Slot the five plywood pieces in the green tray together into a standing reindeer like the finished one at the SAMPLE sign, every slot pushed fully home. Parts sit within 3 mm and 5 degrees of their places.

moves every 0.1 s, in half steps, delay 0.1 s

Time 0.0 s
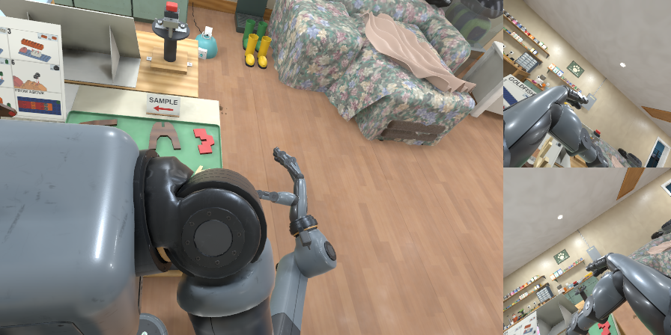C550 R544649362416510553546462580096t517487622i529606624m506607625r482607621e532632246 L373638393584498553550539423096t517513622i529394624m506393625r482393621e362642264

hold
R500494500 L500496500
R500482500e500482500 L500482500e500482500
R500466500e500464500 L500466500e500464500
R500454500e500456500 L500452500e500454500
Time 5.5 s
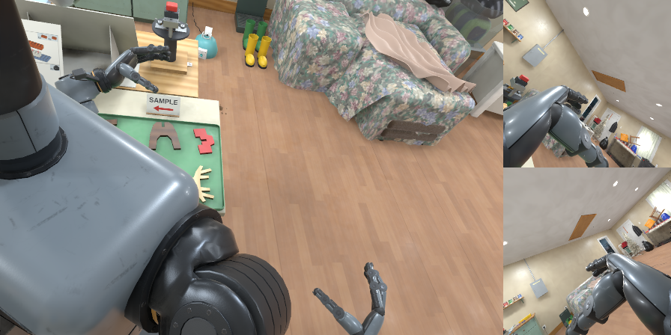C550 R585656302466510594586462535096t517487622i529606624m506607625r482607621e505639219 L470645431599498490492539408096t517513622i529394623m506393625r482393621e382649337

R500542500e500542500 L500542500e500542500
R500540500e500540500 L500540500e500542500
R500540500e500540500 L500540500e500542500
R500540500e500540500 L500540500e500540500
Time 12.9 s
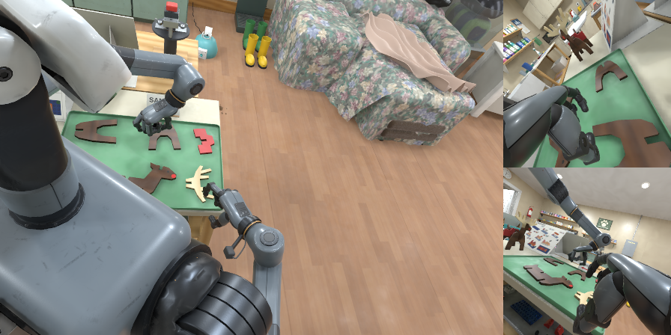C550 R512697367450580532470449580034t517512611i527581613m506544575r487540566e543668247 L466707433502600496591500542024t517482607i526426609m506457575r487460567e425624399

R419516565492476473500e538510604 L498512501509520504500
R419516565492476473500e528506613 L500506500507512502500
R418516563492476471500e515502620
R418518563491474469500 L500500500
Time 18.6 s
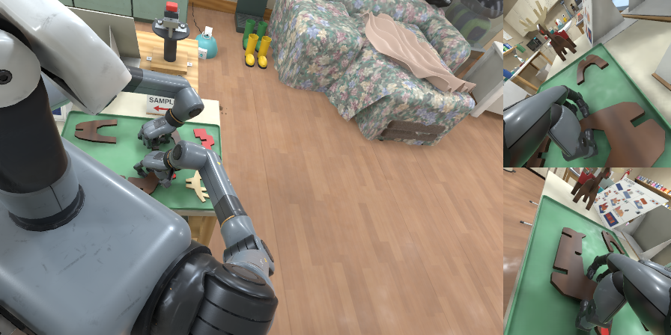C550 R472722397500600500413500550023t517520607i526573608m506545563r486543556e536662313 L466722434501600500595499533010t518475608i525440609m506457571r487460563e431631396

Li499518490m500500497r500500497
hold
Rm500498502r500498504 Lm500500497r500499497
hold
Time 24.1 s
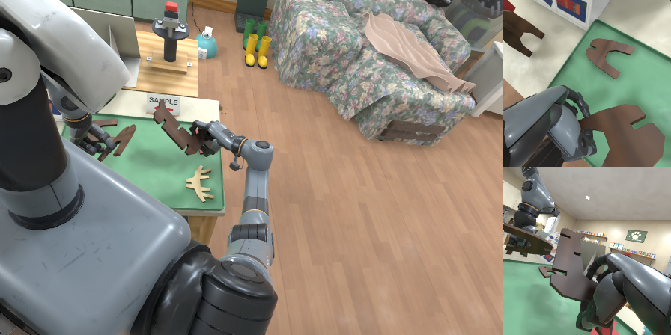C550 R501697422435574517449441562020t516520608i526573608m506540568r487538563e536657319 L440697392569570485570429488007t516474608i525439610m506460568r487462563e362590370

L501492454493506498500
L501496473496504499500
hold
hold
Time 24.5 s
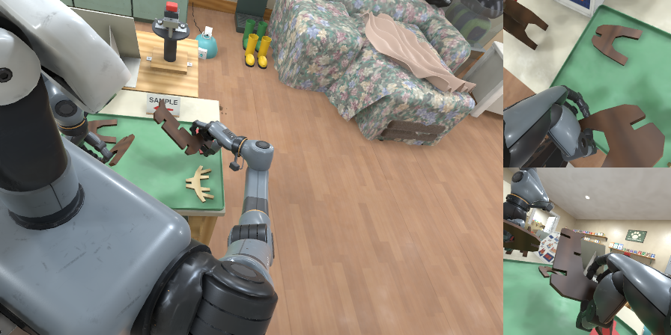C550 R501697422435574517449441562020t516520608i526573608m506540568r487538563e536657319 L440696387569570482569429488007t516474608i525439610m506460568r487462563e362588368

hold
hold
L516500499
L533502499
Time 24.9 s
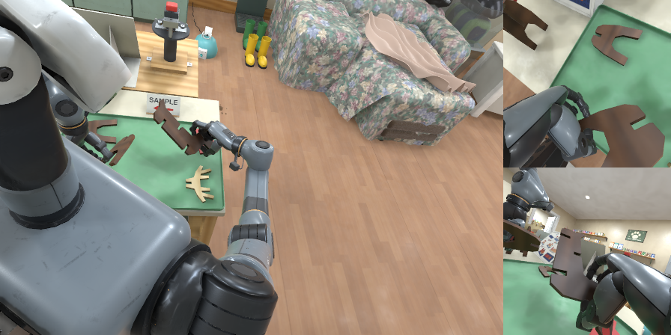C550 R501697422435574517449441562020t516520608i526573608m506540568r487538563e536657319 L441696387569570482569429489007t516474608i525439610m506460568r487462563e362589369

L549504490
L559504481
L573504477
L581504479502498499500e537554550
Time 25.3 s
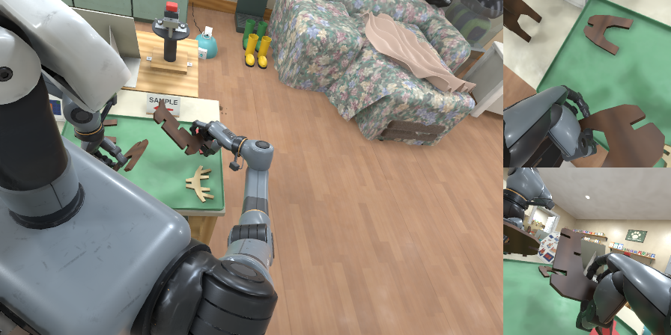C550 R501697422435574517448441562020t516520608i526573608m506540568r487538563e536657319 L454697383569570481569429489007t516474608i525439610m506460568r487462563e366599377

L585506484
L583506491
L574508498
R500498500 L564508507
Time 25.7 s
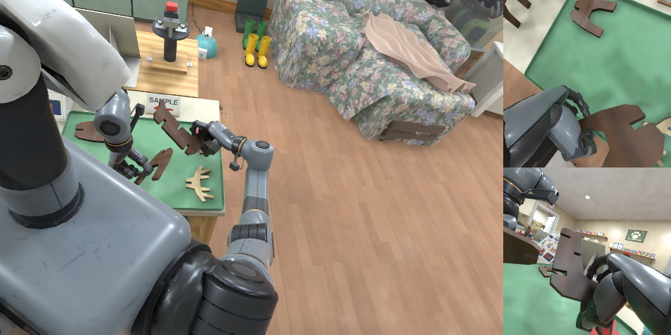C550 R501697422435574517449441562020t516520608i526573608m506540568r487538563e536657319 L472699381569570482569429488007t516474608i525439610m506460568r487462563e377611387

R500498500 L549508513
L538508516
L522504510499500498500
hold
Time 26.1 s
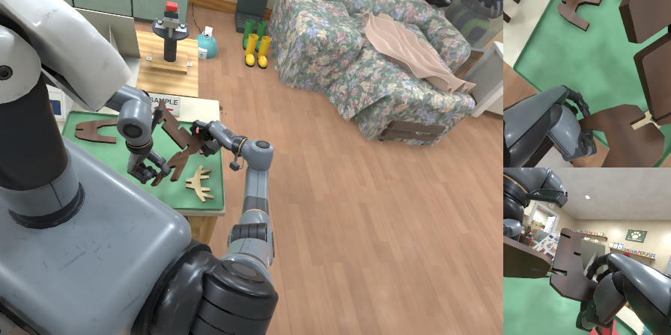C550 R501697422435574517449441562020t516520608i526573608m506540568r487538563e536657319 L480700384569570481569429489007t516474608i525439610m506460568r487462563e384617390

hold
hold
hold
hold
L498502499
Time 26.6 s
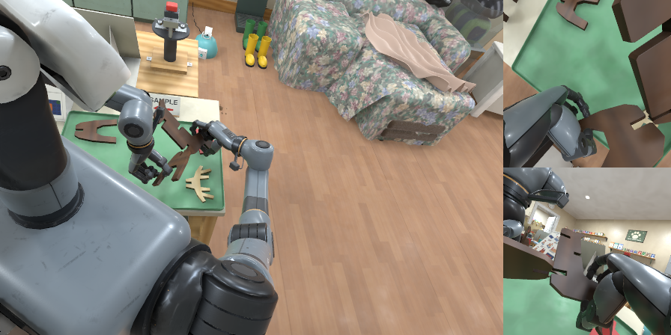C550 R501697422435574517449441562020t516520608i526573608m506540568r487538563e536657319 L480700384569570482569428489007t516474608i525439610m506460568r487462563e384617390

L496504499501500498500
L500502506
L504500513
L505500517
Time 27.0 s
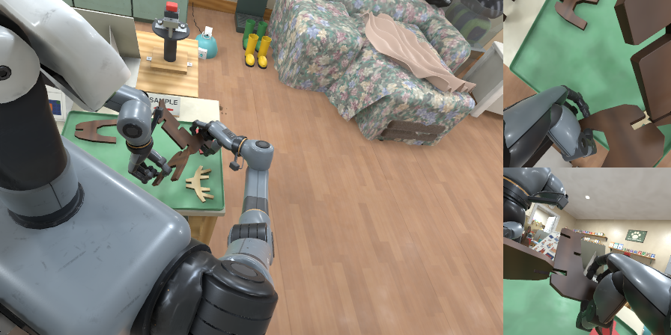C550 R501697422435574517448441562020t516520608i526573608m506540568r487538563e536657319 L480701385570569482568428488007t516474608i525439610m506460568r487462563e383617390

L505500519
L505500519
L505500517
L504498513
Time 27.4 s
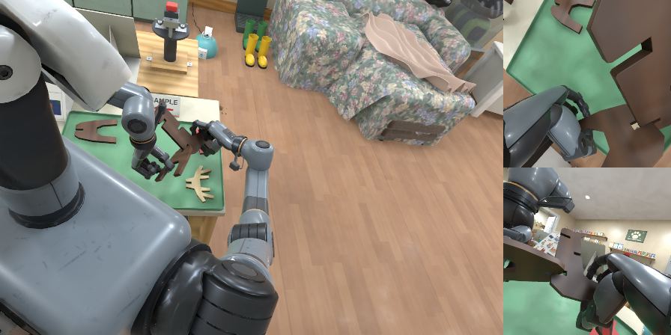C550 R501697422435574517449441562020t516520608i526573608m506540568r487538563e536657319 L481701389570569482568428488007t516474608i525439610m506460568r487462563e384617391

L505498509
L505500509
L502500508
hold
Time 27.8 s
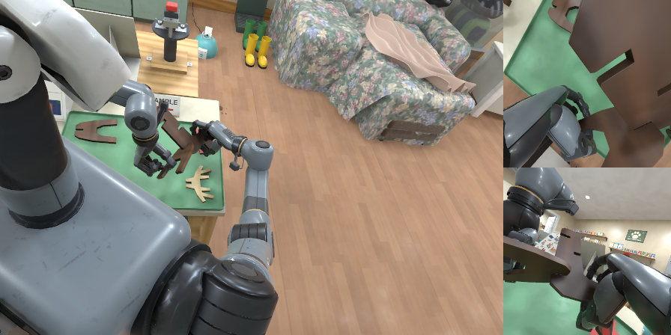C550 R501697422435574517449441562020t516520608i526573608m506540568r487538563e536657319 L482701391570569482568428488007t516474608i525439610m506460568r487462563e385617391

hold
L500500500
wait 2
L502500506
L504500513
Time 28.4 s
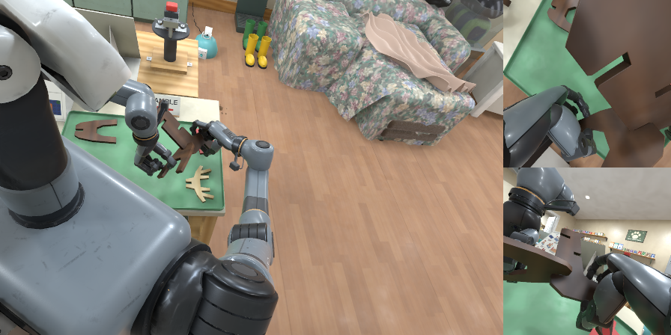C550 R501697422435574517449441562020t516520608i526573608m506540568r487538563e536657319 L482701392570569482568428488007t516474608i525439610m506460568r487462563e385617391

L504500515
L504500513
L503498512
L503498512
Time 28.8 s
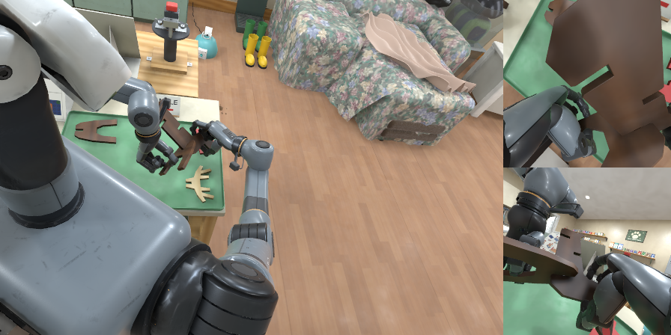C550 R501697422435574517449441562020t516520608i526573608m506540568r487538563e536657319 L483701395570569482568428488007t516474608i525439610m506460568r487462563e386618392

L503500512
L504500507
L503500503
hold
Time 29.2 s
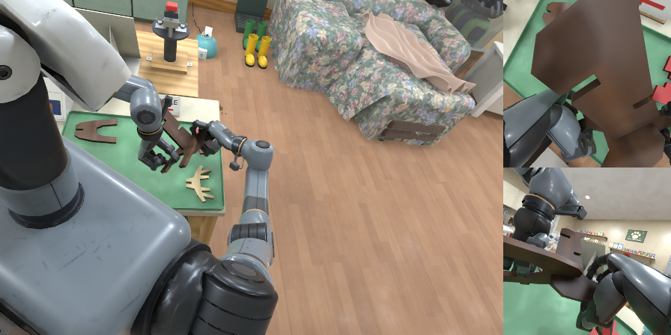C550 R502697422435574517449441562020t515520608i526573608m506540568r487538563e536657319 L484701397570569482568428488007t516474608i525439610m506460568r487462563e387618392

hold
Lt502490496i499514492m500502502r500502502
Lt501497499i500505498m500501501r500501501
Lt500501500i500499500m500499499r500499499
Lt500502500i500499500
Lt500503500i500499499
Lt500503500i500498499
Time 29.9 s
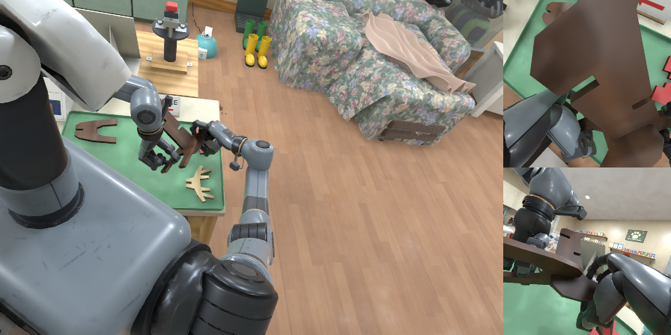C550 R501697422435574517448441562020t515520608i526573608m506540568r487538563e536657319 L484701397570569482568428488010t516476609i525437611m506460568r487462562e387618392

Lt501505499i501493499m500500501r500500501
Lt501509499i501487499m500498504r500499503
Lt501507500m500498505r500498503
Lt501503500m500497504r500498503
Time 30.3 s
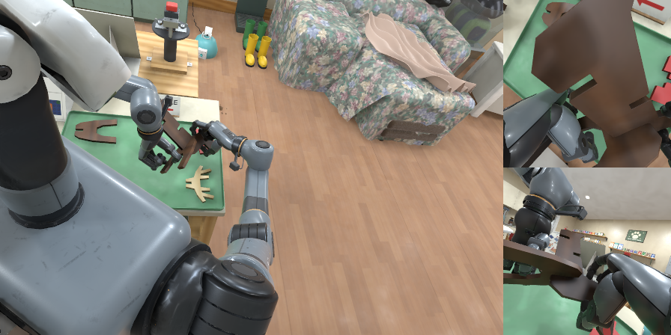C550 R501697422435574517448441562020t515520608i526573608m506540568r487538563e536657319 L484701397570569482568428488023t517483608i526427610m506459571r487461564e387618392

Lt500499500i500499500m500498503
hold
Lt500499500
hold
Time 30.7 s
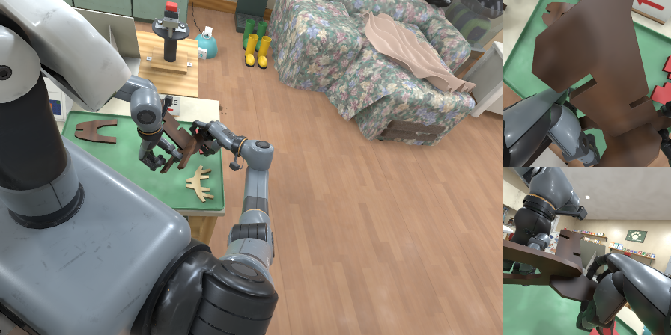C550 R501697422435574517448441562020t515520608i526573608m506540568r487538563e536657319 L484701397570569482568428488026t517483608i527424609m506457574r487460567e387618392

hold
L488490501500498500500t500505503i500495503
L478480502500492500500t500505504i500495504
L472482496496482501500
L470488490492472502500
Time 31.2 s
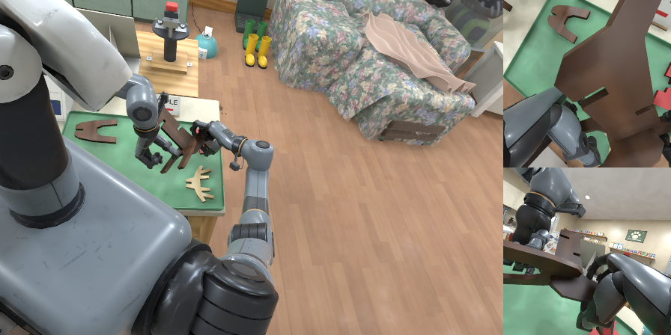C550 R501697422435574517449441562020t515520608i526573608m506540568r487538563e536657319 L480698397571569486569428494033t517488611i527420613m506457574r487460567e383615390

L466490489492464502500
L461492488490456503500
L457492489488452503500
L454490492488450503500
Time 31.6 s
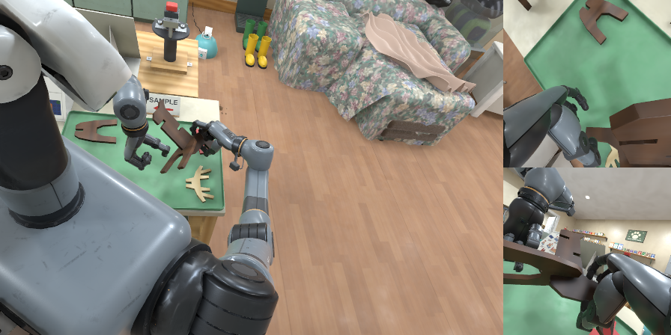C550 R501697422435574517449441562020t515520608i526573608m506540568r487538563e536657319 L472696396571570504568430521033t517488612i527419613m506457574r487460567e377611387

L455492494490450503500
L459492495492450502500
L462494498492450502500
L466494504492448502500
